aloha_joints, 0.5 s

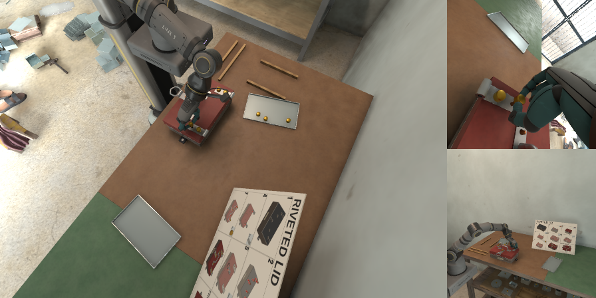R joints 74 39 60 92 -74 79 108, 417 -328 89, -1 -2 -100, -26 -97 2, 4, tips 15 27 90, 15 51 91, 5 37 56. Torso joints 501. Base. Camera 677 -536 702, -19 29 -94, 86 52 -1
[1.293, 0.678, 1.047, 1.606, -1.289, 1.381, 1.891, 0.05, 0.015, 0.027, 0.090, 0.015, 0.051, 0.091, 0.005, 0.037, 0.056, 0.501, 0.000, 0.000, 0.000]

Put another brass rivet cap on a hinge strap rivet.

[1.285, 0.690, 1.032, 1.622, -1.301, 1.366, 1.914, 0.01, 0.015, 0.029, 0.089, 0.015, 0.048, 0.090, 0.005, 0.037, 0.056, 0.501, 0.000, 0.000, 0.000]
